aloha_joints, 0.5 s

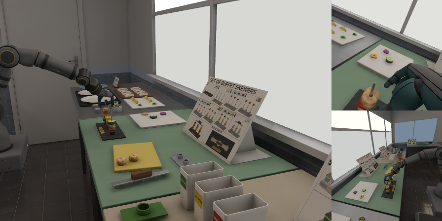R joints 6 17 8 99 36 29 -16, 570 98 118, 1 42 -91, 100 -1 0, 27, tips 12 12 105, 13 66 105, 5 36 62. Torso joints 488. Base. Camera 373 -1395 473, 32 91 -25, 94 -33 -1
[0.097, 0.301, 0.135, 1.727, 0.626, 0.502, -0.281, 0.33, 0.012, 0.012, 0.105, 0.013, 0.066, 0.105, 0.005, 0.036, 0.062, 0.488, 0.000, 0.000, 0.000]

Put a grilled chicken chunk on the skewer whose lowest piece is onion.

[0.291, 0.265, 0.025, 1.742, 0.687, 0.547, -0.336, 0.32, 0.013, 0.012, 0.105, 0.013, 0.066, 0.105, 0.005, 0.036, 0.062, 0.488, 0.000, 0.000, 0.000]
